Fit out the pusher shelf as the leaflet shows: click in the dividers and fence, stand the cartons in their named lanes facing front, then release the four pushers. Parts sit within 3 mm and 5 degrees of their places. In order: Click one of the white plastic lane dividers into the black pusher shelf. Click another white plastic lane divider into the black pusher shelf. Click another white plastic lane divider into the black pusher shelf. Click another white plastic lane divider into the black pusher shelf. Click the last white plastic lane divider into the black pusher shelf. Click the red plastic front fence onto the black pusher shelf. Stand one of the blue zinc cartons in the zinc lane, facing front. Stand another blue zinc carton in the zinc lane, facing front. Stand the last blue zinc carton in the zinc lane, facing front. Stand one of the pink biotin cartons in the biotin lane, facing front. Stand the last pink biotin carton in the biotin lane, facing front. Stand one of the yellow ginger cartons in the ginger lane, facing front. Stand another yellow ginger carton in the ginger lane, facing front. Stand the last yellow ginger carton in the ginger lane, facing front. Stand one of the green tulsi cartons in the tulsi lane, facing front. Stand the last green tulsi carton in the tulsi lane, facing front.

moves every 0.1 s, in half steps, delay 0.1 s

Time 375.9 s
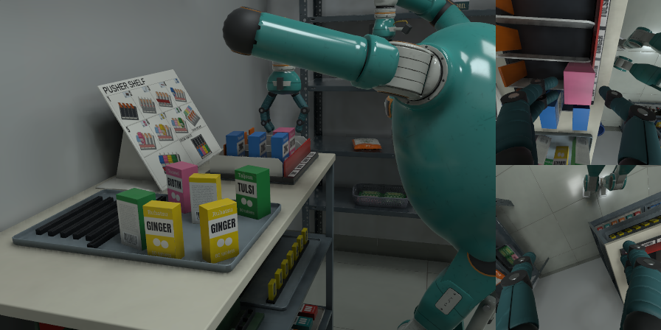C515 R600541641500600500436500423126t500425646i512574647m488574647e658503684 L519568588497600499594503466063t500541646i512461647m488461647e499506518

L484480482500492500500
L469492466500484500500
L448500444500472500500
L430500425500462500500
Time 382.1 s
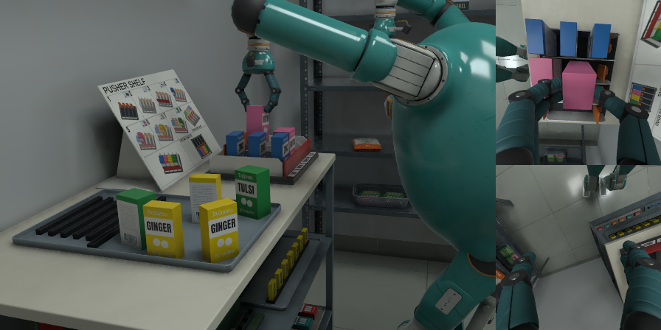C515 R600541641500600500436500423126t500425646i512574647m488574647e658503684 L503556597494599487406499534040t500529645i512472647m488472646e503498532

L497508494500498503500
L497514494
L498518496499500501500
L501516501
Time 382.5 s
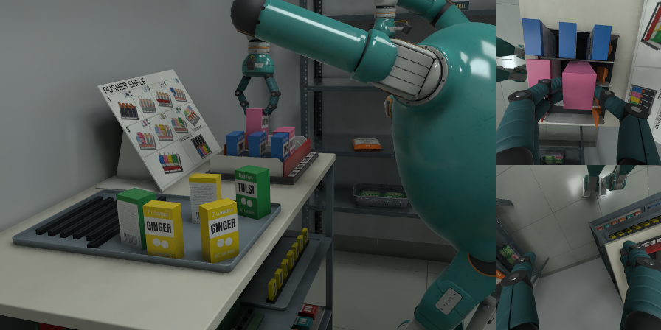C515 R600541641500600500436500423126t500425646i512574647m488574647e658503684 L502559596493599487406498533040t500529645i512472647m488472646e503498531

L505510510
L500518503506500497500
L494534486513500495500e490512464
L492544479518500495500e488516451
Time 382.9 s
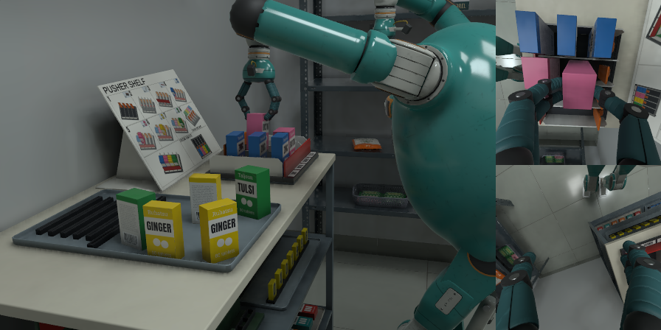C515 R600541642500600500436500423126t500425646i512574647m488574647e658503684 L503562597494599488406498533040t500529645i512472647m488472646e502500531

L495546482518500495500
L497536489513500495500
L498520496
L500508500
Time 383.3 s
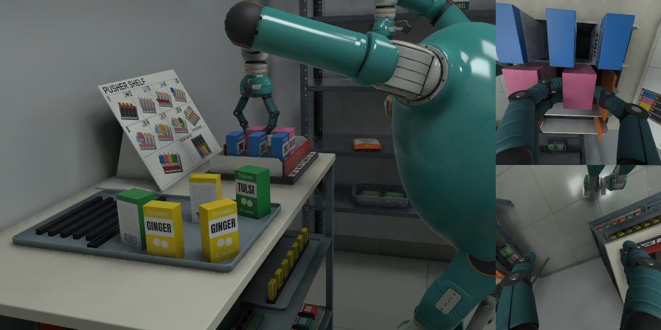C515 R600541641500600500436500423126t500425646i512574647m488574647e658503684 L501571594497600500406498533040t500529645i512472647m488472646e500504521

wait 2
L500504500t500492498i500506499m500506499
L500506500t500498500i500501500m500501500
L500504500t500501500i500499500m500499500
L500502500t500502500i500498500m500497500
L500498500t500503500i500496500m500496500
L500490500t500505500i500495500m500495500
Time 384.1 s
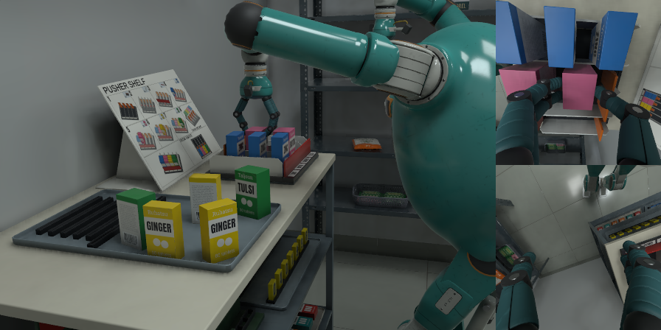C515 R600541641500600500436500423126t500425646i512574647m488574647e658503684 L501572594497600500406498533044t500531645i512470647m488470647e499504521

L500478500
L499470499
L498464493500502500500
L495464482500506500500
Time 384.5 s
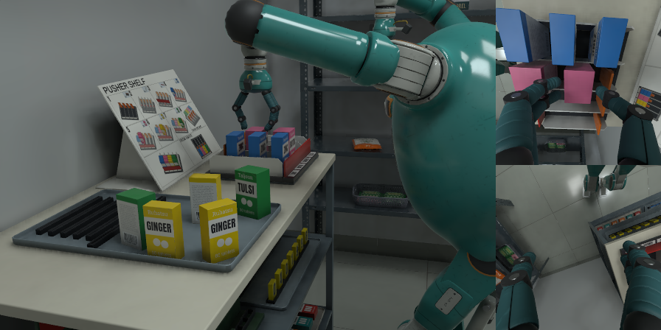C515 R600541641500600500436500423126t500425646i512574647m488574647e658503684 L501567594497600500406498533052t500535645i512466647m488466646e500503521

L487476458500516500500
L477492430499524499500
L469500404499532499500
L462500384500538500500
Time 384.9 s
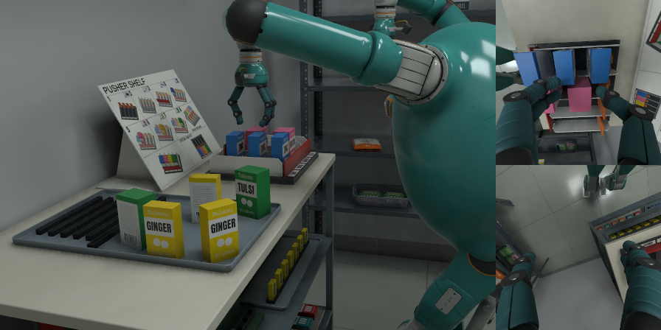C515 R600541641500600500436500423126t500425646i512574647m488574647e658503684 L498563582498600499411498546053t500536645i512466646m488466646e500502511

L460500374500542500500
L460500374500542500500
L459500373500544500500
L459500373499544499500
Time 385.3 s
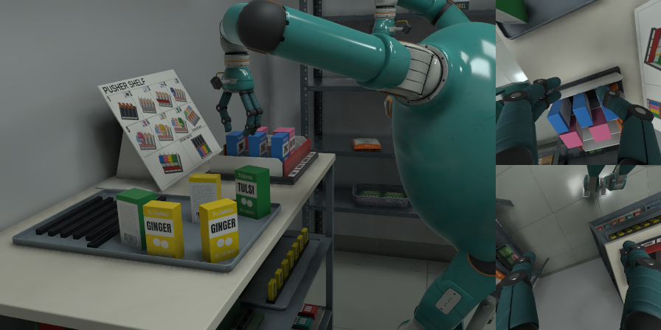C515 R600541641500600500436500423126t500425646i512574647m488574647e658503684 L489563555498600501430498571053t500536645i512466646m488466646e506504486

L459500373499544499500
L459500373500544500500
L459498373499544501500
L459498373497544500500e555514442
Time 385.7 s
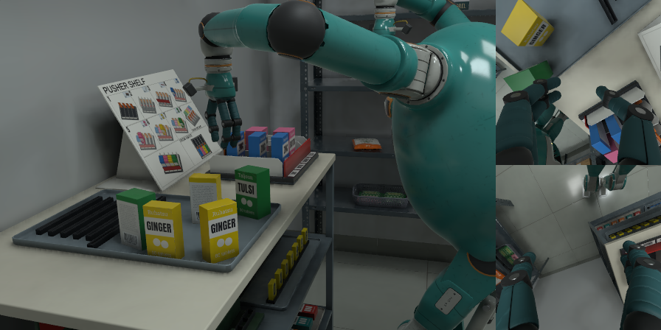C515 R600541641500600500436500423126t500425646i512574647m488574647e658503684 L482563530499600501452498588053t500536645i512466646m488466646e519506466

L459500373499544499500e549516452
L457500375500544500500e544514461
L457498372499544501500
L459502373497544500500
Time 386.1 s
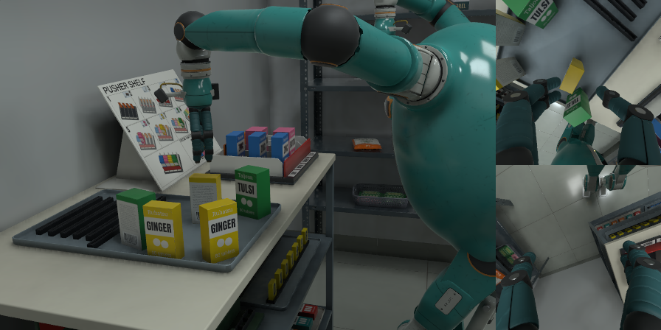C515 R600541641500600500436500423126t500425646i512574647m488574647e658503684 L472563499499600501487499599053t500536645i512466646m488466646e530509455

L460500374497544500500
L460500377500544500500e511506491
L465504390500538500500e503508497
L470506408499532501500e496504502
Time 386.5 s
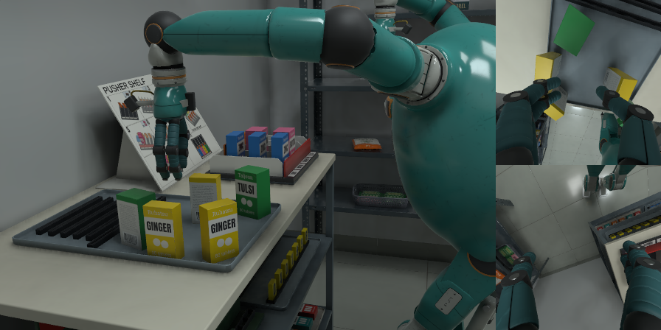C515 R600541641500600500436500423126t500425646i512574647m488574647e658503684 L464563472500600501519498598053t500536645i512466646m488466646e535510451

L477512433497524500500
L486514462497516500500
L495512482
hold
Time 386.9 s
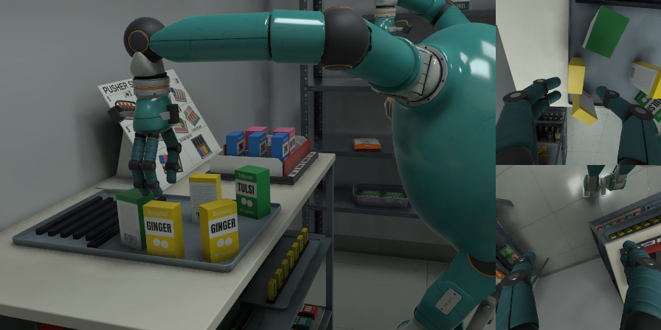C515 R600541641500600500436500423126t500425646i512574647m488574647e658503684 L461566459501600500534499594053t500536645i512466646m488466646e534510452

hold
hold
hold
L497508500500502500500t500496500i500504500m500504500
L497516500t500495500i500505500m500505500
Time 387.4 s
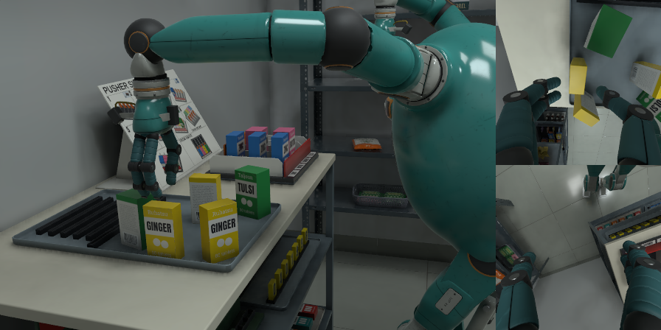C515 R600541641500600500436500423126t500425646i512574647m488574647e658503684 L460566459501600500534500594053t500536645i512466646m488466646e534510452

L499524499500502500500t500495500
L497528497t500495500i500505500m500505500
L499532499500502500500t500495500i500505500m500505500
L500534500t500495500i500505500m500505500
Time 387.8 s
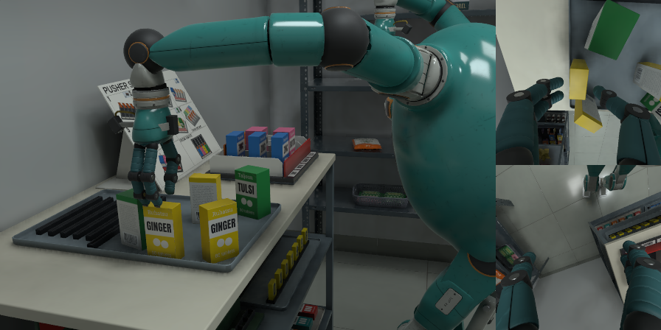C515 R600541641500600500436500423126t500425646i512574647m488574647e658503684 L460570458501600500535500594044t500531646i512470647m488470647e533510452

L500524500t500495500i500505500m500505500
L500512500t500495500i500505500m500505500
L500506500t500495500i500505500m500505500
Lt500495500i500505500m500505500
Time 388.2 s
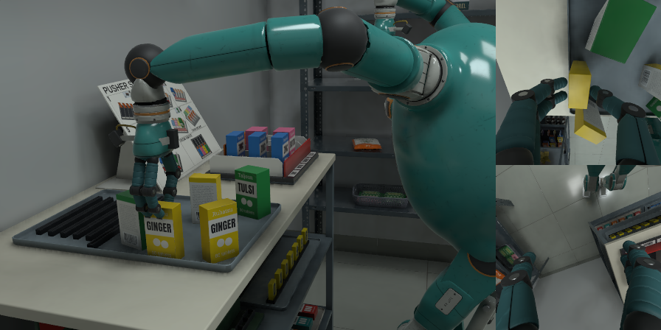C515 R600541641500600500436500423126t500425646i512574647m488574647e658503684 L460576458500600500536500593031t500525646i512477647m488476646e533510452

Lt500499500i500505500m500505500
L500498500t500497499i500502499m500502499
L500486500t500492497i500504498m500504498
L500468500t500487495i500507497m500507497
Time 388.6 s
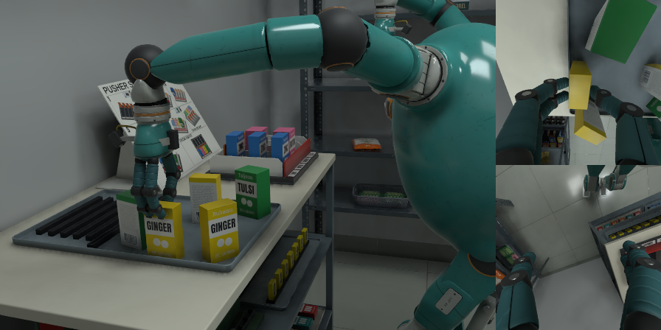C515 R600541641500600500436500423126t500425646i512574647m488574647e658503684 L460576458501600500536500593027t500523646i512479647m488479647e533510453

L501438501t500488496
L503412508500498500500i500508498m500508498e504500498
L511392526501492501500e501500499
L522388547501484501500
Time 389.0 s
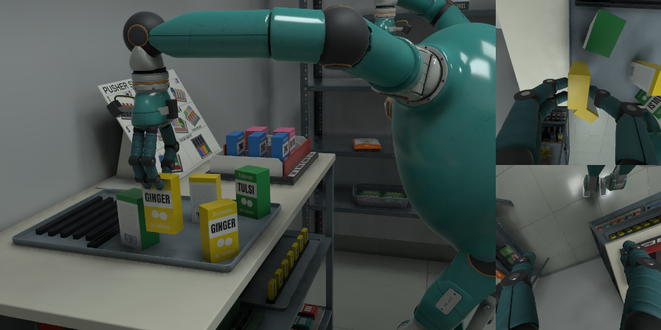C515 R600541641500600500436500423126t500425646i512574647m488574647e658503684 L460561460500600500534500594025t500521645i512479646m488479646e533510452

L536408576499476501500t500490497
L549434601500468503500
L556464616501464501500
L559486622501462501500e496502502
